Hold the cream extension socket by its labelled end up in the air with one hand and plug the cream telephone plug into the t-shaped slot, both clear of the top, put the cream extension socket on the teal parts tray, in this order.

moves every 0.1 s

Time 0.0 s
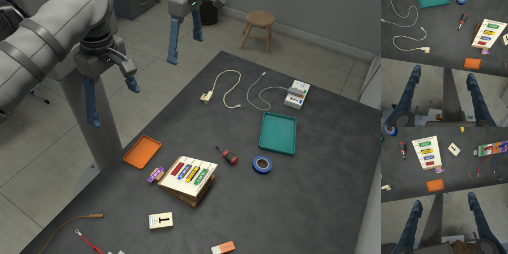C550 R459623372500600500445500416124e408582311 L501623430500600500445500416124e523564510

L500500500500500500460
L502504502500498500460
L504511505500495500460
L510524512500486500460
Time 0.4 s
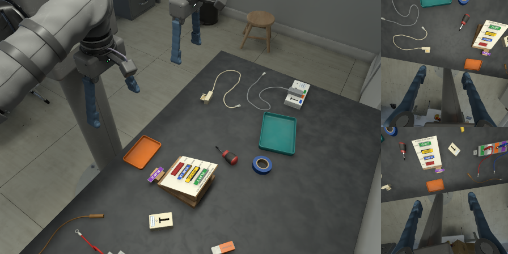C550 R459623372500600500445500417124e408582311 L502625431500600500448500414085e523565511

L515537519500474500472
L519545523500464500500
L519547524500458500500
L518544522500455500500
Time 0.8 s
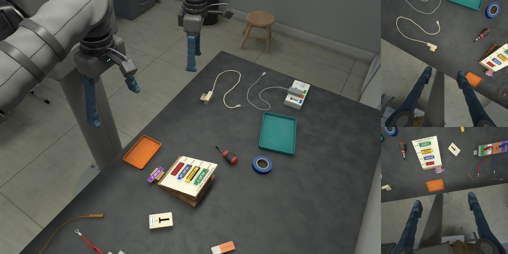C550 R459623372500600500445500417124e408582311 L508640438500600500488500401070e525574519

L517542521500454500500
L517541520500453500500
L516541520500453500500
L516542520500453500500
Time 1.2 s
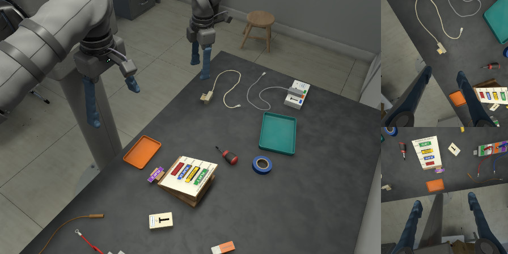C550 R459623372500600500445500417124e408582311 L514654445499600500543500410070e525586527

L515543519500454499500e497537521
L514548516500455499500
L512553514500456499500
L509554510500463500500
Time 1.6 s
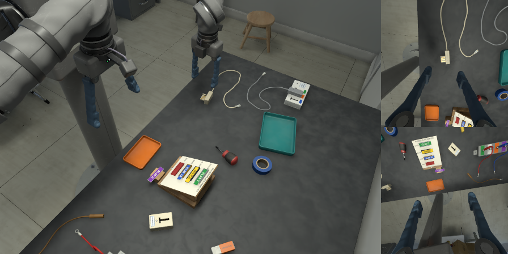C550 R459623372500600500445500417124e408582311 L519671451500600500583500444070e524599534

L504550506500474500500
L501540502500485499500
L500529501
L500517500
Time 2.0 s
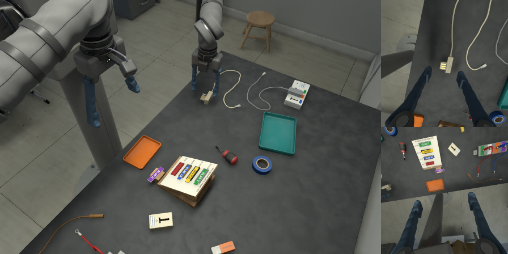C550 R459623372500600500445500417124e408582311 L519684452500600500592500461070e522608535

L500508500
hold
hold
L500501500500500500486
L501509500
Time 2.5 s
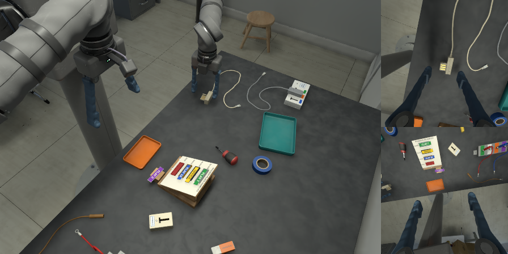C550 R459623372500600500445500417124e408582311 L519685452500600500592500460070e522609535

L502518499
L502524499500499500500
L501525499
L500520500
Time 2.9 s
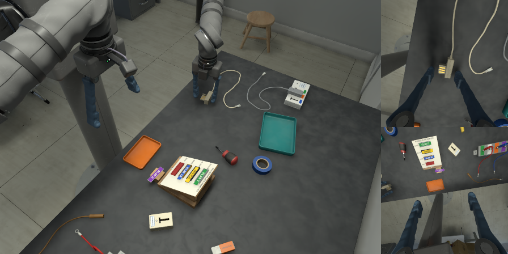C550 R459623372500600500445500417124e408582311 L520692452500600500592500461056e522613534

L500514501
hold
L500503500
hold
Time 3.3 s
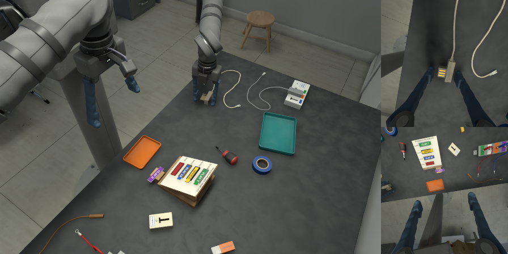C550 R459623372500600500445500417124e408582311 L520696452500600500592500461056e521615534

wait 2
L500500500500500500460
L500500500500500500460
L500500500500500500460
hold
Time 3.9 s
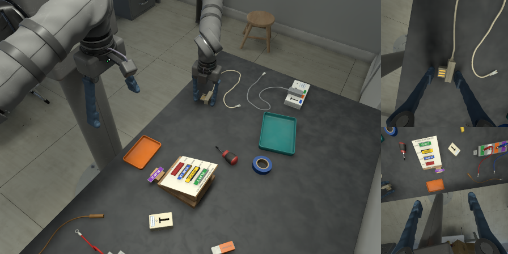C550 R459623372500600500445500417124e408582311 L520696452500600500592500461045e521615534

L500500500500500500460
L500500500500500501464
hold
hold
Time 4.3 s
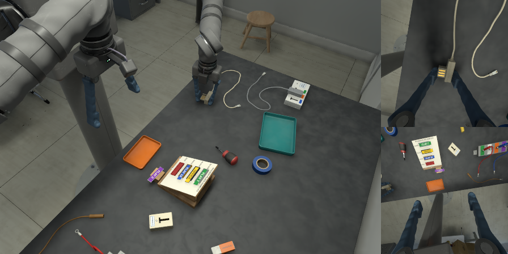C550 R459623372500600500445500417124e408582311 L520696452500600500592500461035e521615534

R503500501500501500460 L500495500
R509500504501502499460 L500487500
R521500508503506499460 L501473500499494500500
R535500514506511498500 L501458500498484501500
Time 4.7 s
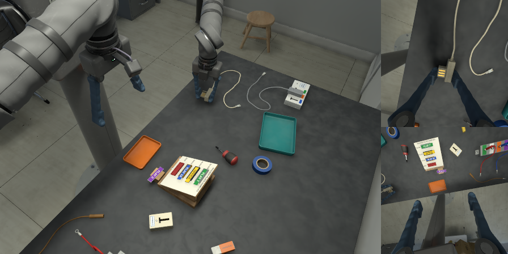C550 R464622373501600502441502419123e410582311 L520690452500600499594500465035e522613534

R545500518510516497500 L502451498496472502500
R549500520512519496460 L504453497495462504500
R548499519514522496461 L507461495495455506500
R547499519515523496500 L509468493495452507500
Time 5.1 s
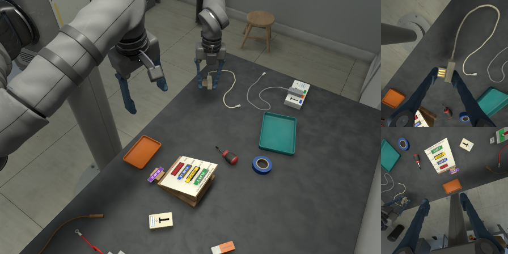C550 R480622380506599515425515436084e420587314 L522675450497600493599504509035e521609538

R546499518516524497500 L512473491495451508500
R545499518517524498500e521530510 L512476490496450509500
R544499518517525500500 L514479489496450510500
R543499518518525501500 L514481488497451511500
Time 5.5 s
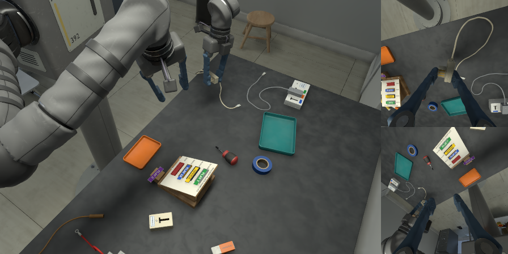C550 R495622386514594531410525464050e428597318 L526667447493599485576515563035e520611540

R542499517519524502500 L515482487497451512500
R542499517519524502500 L516483487498452513500
R542499517520523503500 L517484487498452514500
R542499518520523504500 L517485487498452515500e499514492
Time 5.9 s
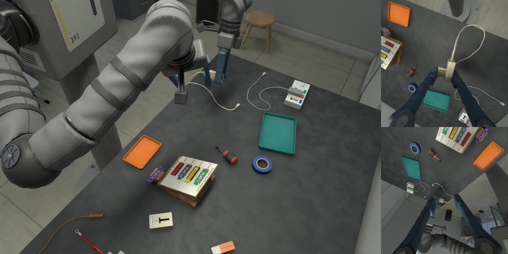C550 R510622393521586547403526497050e434606322 L532661443489597476526526593035e520614538

R543499518520521506500 L517485487499452516500
R544499518520520506500e521530523 L518485487500452517500
R546501520520519507500 L519485486500453518500
R546503522519518507500 L519484485500453519500
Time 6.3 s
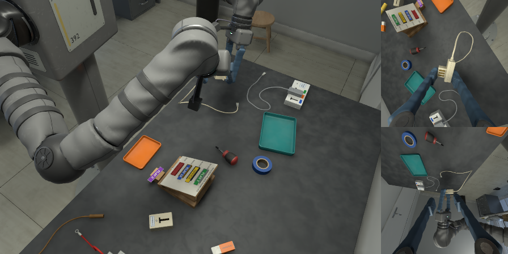C550 R525621399527575561404514525050e441616330 L538655438485594468466525591035e520618534

R544509526518516507500 L520483485501454519500
R540515531516514506500 L522481484501454520500
R533521533513511505500 L523481484502458520500
R524522531 L522482484501464518500
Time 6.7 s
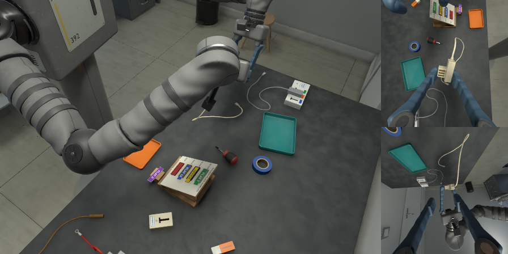C550 R538627410531565569409501540050e449624340 L545649433481590461421510560035e521620529

R515520524 L518484486501473514500
R508515517 L514488489501482509500
R505509510 L509491493501490505500
hold
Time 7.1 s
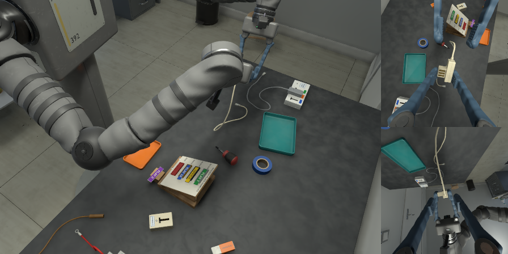C550 R541632415532564570409500542050e451628345 L550645429480588458409500542034e523619523

hold
hold
hold
hold
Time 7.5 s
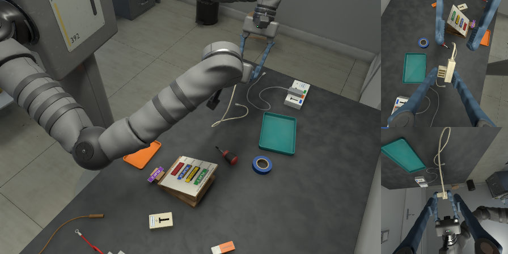C550 R541632415532564569409500542050e451628345 L550645429480588458409500542034e523619523

hold
hold
hold
hold
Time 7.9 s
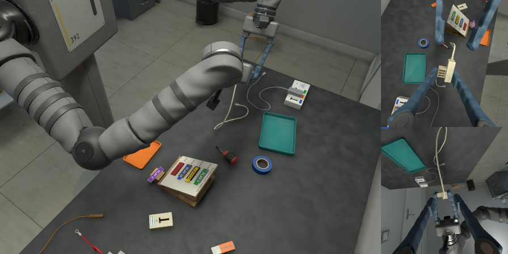C550 R541632415532564569409500542050e451628345 L550645429480588458409500542034e523619523

hold
hold
hold
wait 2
R501504505500500500486e501507505
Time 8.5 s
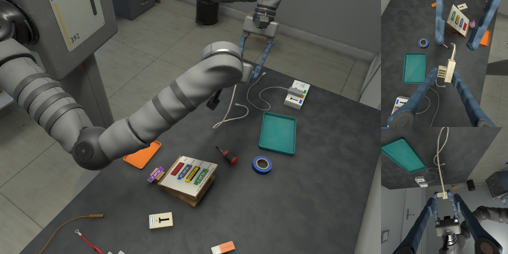C550 R541632415532564569409500542050e451628345 L550645429480588458409500542034e523619523

R503508510501501499500
R505513515
R506515518501502498500
R507515517
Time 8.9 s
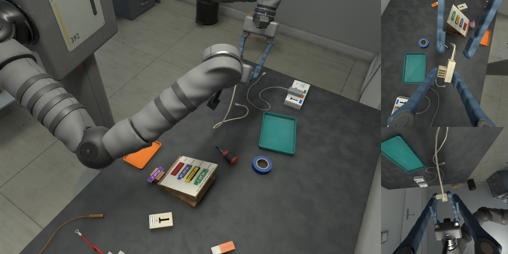C550 R543635420533564570410501543036e451632349 L550645429480588458409500542034e523619523

R506513515
R505509510
R503506506
R502503503
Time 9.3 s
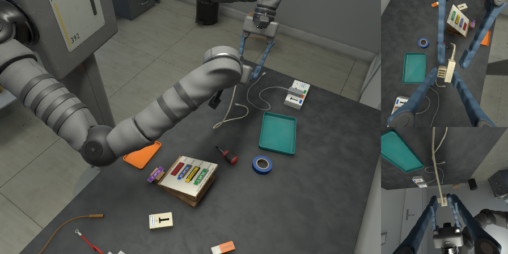C550 R545639424535563570410502543036e452635351 L550645429480588458409500542034e523619523

hold
hold
hold
R500500500500500500464
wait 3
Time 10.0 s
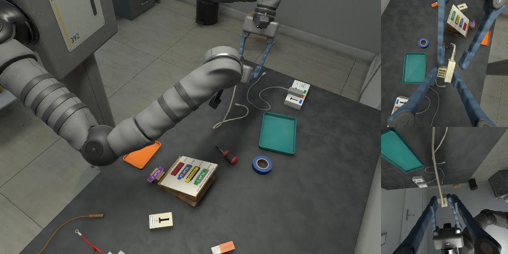C550 R545639424535563569410502543036e452635352 L550645429480588458409500542034e523619523

hold
hold
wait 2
R499500500
hold
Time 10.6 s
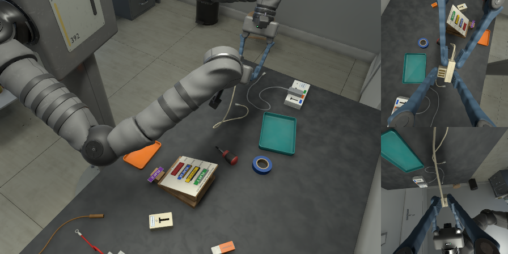C550 R545639424535563569410502544015e452635352 L550645429480588458409500542034e523619523

hold
L501500500500499500521
hold
hold
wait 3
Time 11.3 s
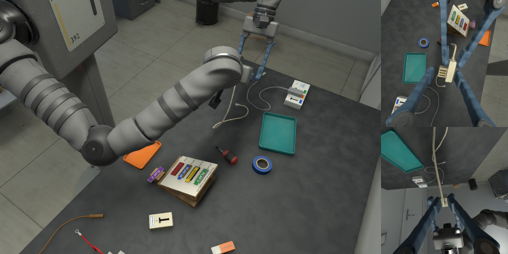C550 R545639424535563569410502543015e452635352 L550645429481588457409500541056e523619523

L500498501
L501494503
L503487506498501499500
R500500500501500501500 L505481508495501498500
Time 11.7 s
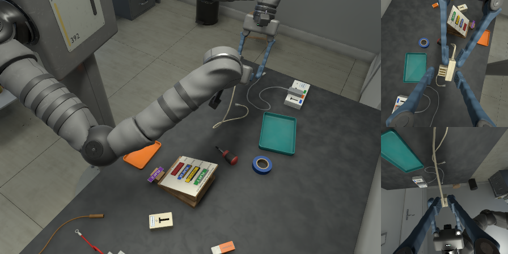C550 R545639424535563569410502543015e452635352 L551643430481588457409500542056e523618524

R500500500503501504500 L505478510489502496500
R500500500507503508500 L503481512483504494500e489519525
R501499501510505512500 L499488511478505493500
R501499501514506515500 L496497509476505492500
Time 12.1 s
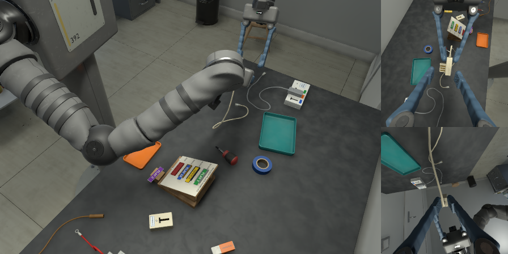C550 R545639424532561573412492546015e452635352 L552637433484581443411513544056e520623531

R501498501517508518500 L493503507476504491500
R501499500519509521500 L491504507476503490500
R501499500520509522500e500512513 L491502508477501489500
R502499500520509522500e500513514 L491498511479498488500
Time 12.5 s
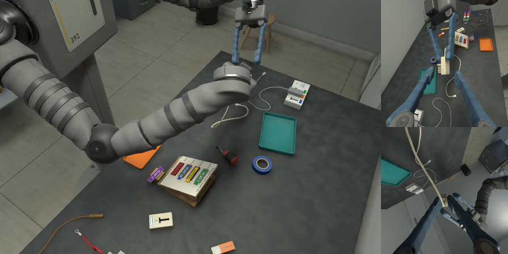C550 R545639424526551582422461549015e453638356 L549637436490563423416536541056e509637542

R502499500519509521500 L491496510482495487500
R502500500518508520500 L491495508484493486500
R501500500516507518500 L495497499487493486490
R501500500514506515500 L500501487491493488500
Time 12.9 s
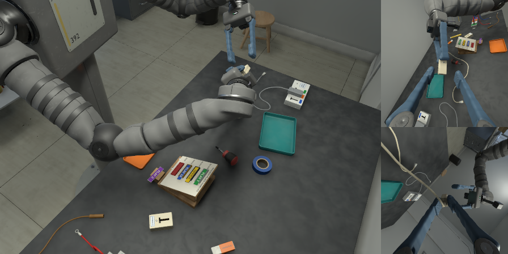C550 R546639424523539589440434545015e452642360 L546636439505548412421556526056e496649549

R501500500510505510500 L504505478494495492500
L505508476
R500500500502501502500 L504508480
L502506486
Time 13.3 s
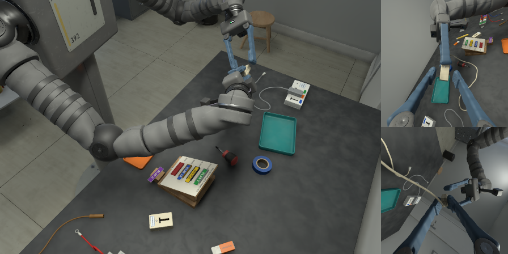C550 R546639424524533591448425541015e451645361 L548638431512542410425563520046e494654545

L501504492
L500502496
L500501499500500500460
L500500500500500500460
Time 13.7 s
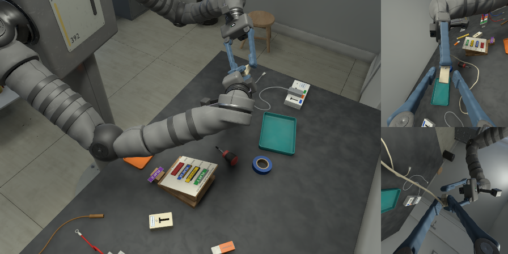C550 R546639424524533591448425541015e451644361 L548639429512542410425563520046e495655543

L500500500500500500460
hold
L500500500500500500461
hold
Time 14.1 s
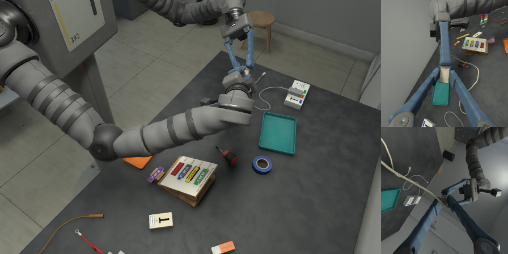C550 R546639424524533591448425541015e451644361 L548639429512542410425563520023e495655543

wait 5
R500500500500500500521
hold
hold
hold
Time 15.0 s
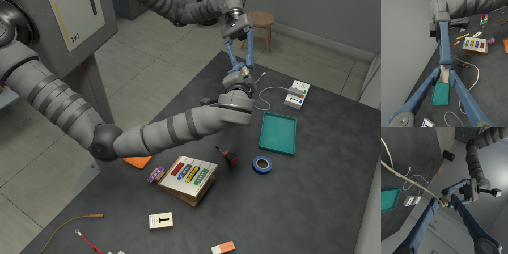C550 R546639424524533591448425541036e451644361 L548639429512542410425563520023e495655543

hold
hold
R499498496
R497495488
R492490472500501503500
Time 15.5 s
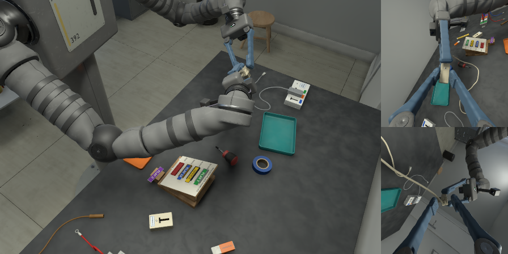C550 R545638422524533591448425541036e451644360 L548639429512542410425563520023e495655543

R486485453499503507500e489491473
R479484439499508515534
R473488436498513524500
R468496440498518532500 L501499500
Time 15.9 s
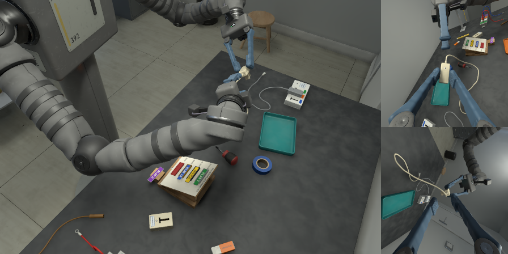C550 R538633402527539588469417547040e446641349 L548639429512542410425563520023e495655543

R465503446498521536500e469497466 L501498501501500499500
R464509451498524538500 L502496504502500498500
R465512456499527538500 L502493506503499497500
R466514459499529537500 L503491508503499497500
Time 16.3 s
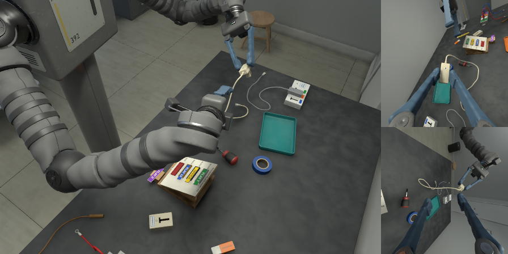C550 R526636385531554578521416550070e434641338 L548637431514544411426564521023e496653544

R466514461500531536500 L504491508504499496500
R467513462500532535500e471499481 L504491508504500495500
R468512463501534534500e473499483 L504491508505500495500
R468512464501535533500e474498485 L503491508505500495500
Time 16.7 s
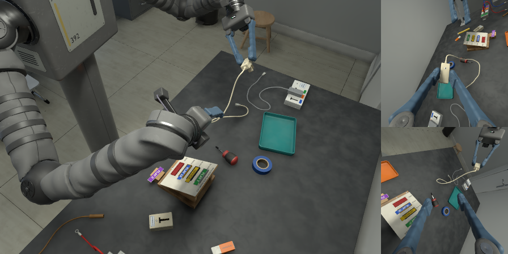C550 R515640372534567565569435531070e423641331 L550634433516548414430567524023e498649546

R469512464501537532500e474497485 L503491508505500495500
R469512464501538530500e473497486 L504491508505500495500
R469512464501540528500e473498487 L504491508504500495500
R469512463501541525500 L504491508504500496500
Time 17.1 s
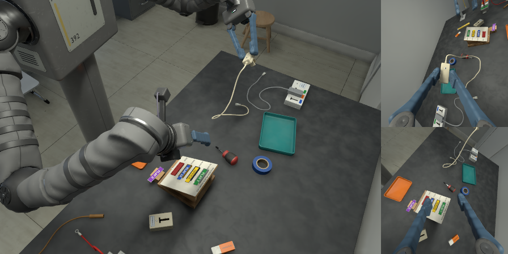C550 R504644359536579550593464491070e414641326 L551631436519551416434570527023e500645549

R468511463501542523500e468493486 L503492507503500497500
R468511462502543521500e465489484 L503494506502500498500
R467512462502544520500e462486483 L502496504501500498500
R466514461502544518500e459485484 L501498502501500499500
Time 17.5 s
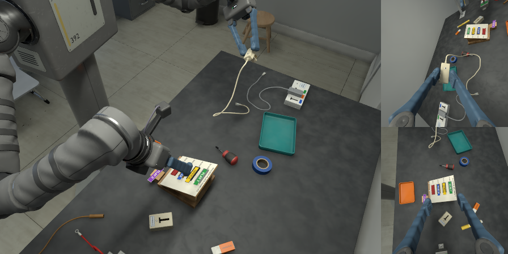C550 R493648346536587532582487444070e402639321 L552629438521553418436571529023e502642550

R465516460502544515500e456485486 L500499501
R465522460501544513500e453488490
R467532462501543511500e453492494
R473546469501541509500e458502501
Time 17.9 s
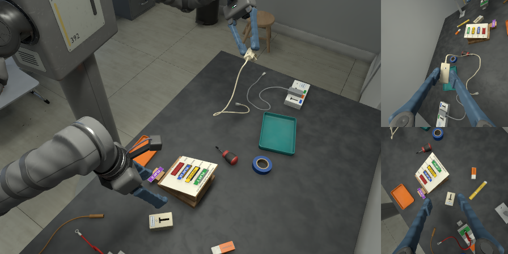C550 R482657332535592515543498410070e386635317 L552629438521553418436571529023e502642550

R481560478501537506500
R489564488501528504500
R495560495
R498547498
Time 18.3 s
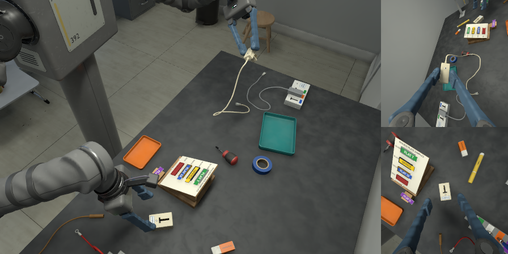C550 R478678328534594506515501401070e377642322 L552629438521553418436571530023e502642550

R499534500
R500520500
R500510500
hold
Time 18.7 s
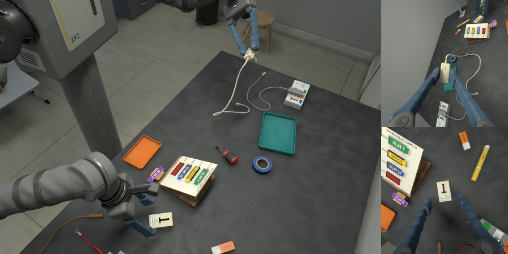C550 R478685328534594505514500401070e375646324 L552629438521553418436571530023e502642550

R500501500
hold
hold
R503508499500501500486
R505517499
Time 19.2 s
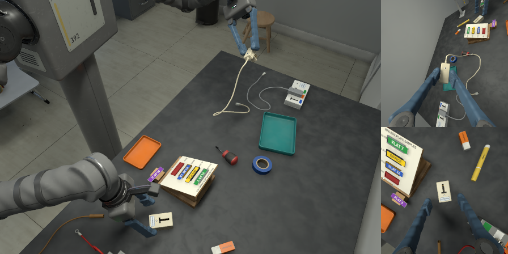C550 R478686328534594505514500401070e375646325 L552629438521553418436571530023e502642550

R507523499
R508523500
R507518500
R505513500
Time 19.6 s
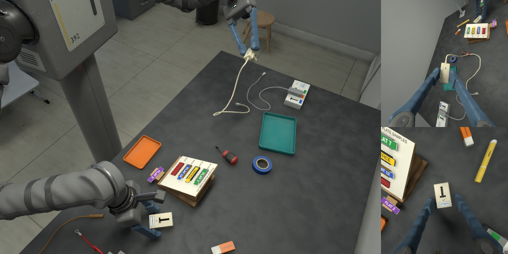C550 R481694328534594505514500401056e377650327 L552629438521553418436571530023e502642550

R502507500499500500500
hold
hold
hold
R500500500500500500460
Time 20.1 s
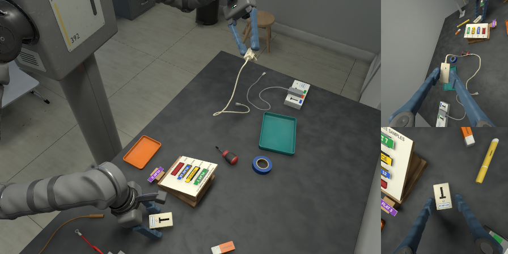C550 R481695328534594504514500401056e377651328 L552629438521553418436571530023e502642550

R500500500500500500460
R500500500500500500460
R500500500500500500460
R500500500500500500490
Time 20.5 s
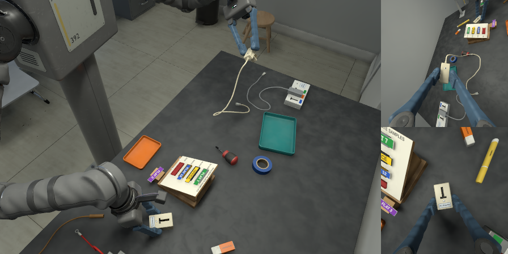C550 R481695328534594504514500401038e377651328 L552629438521553418436571530023e502642550

R500500500500500500490
R500498500500500500490
R500491500
R500479500
R500459500
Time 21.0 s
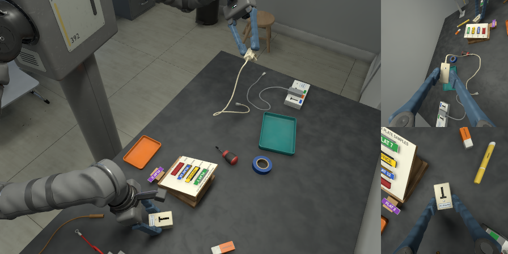C550 R481691327534594504513499401038e377650327 L552629438521553418436571530023e502642550

R501440501500498499500
R503427502498495497500
R506424506497490496500
R517431516495486494500
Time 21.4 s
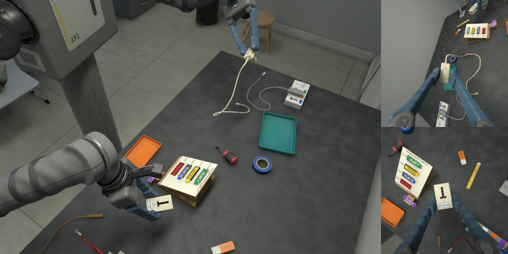C550 R482667329537593504520496402038e381639320 L552629438521553418436571530023e502642550

R529441528493484492500e532476487
R541459540492482490500e541487494
R549473547490480489500e544491499
R554484551489478488500e546497504
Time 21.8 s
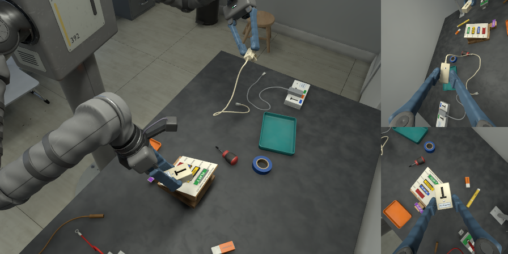C550 R496653342546589503540483410038e394633317 L552629438521553418436571530023e502642550

R555488553488478487500e547496506
R555490554488478487500e547496509
R556490554487478487500e547493510
R556490554486479487500e549491512
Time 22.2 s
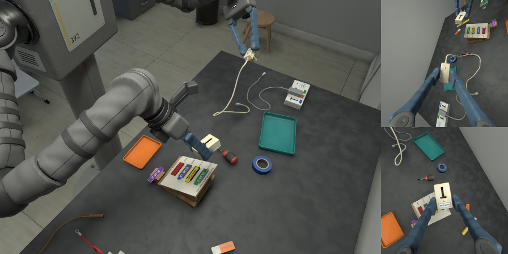C550 R515649361557582504558463427038e410631319 L552629438521553418436571530023e502642550

R556490554485480487500e549486513
R555490554485481487500e550483515
R555491554485482488500e551481518
R553491557485483489500e552477522
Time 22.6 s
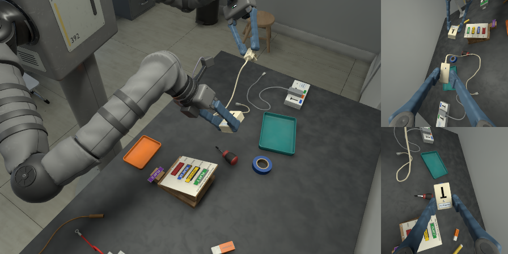C550 R534646379567574503565443450038e428625324 L552629438521553418436571530023e502642550

R551492559486485490500e553476526
R546492563488488491500e553470530
R540493565491490493500e551465533
R531494561494494495500e545466533
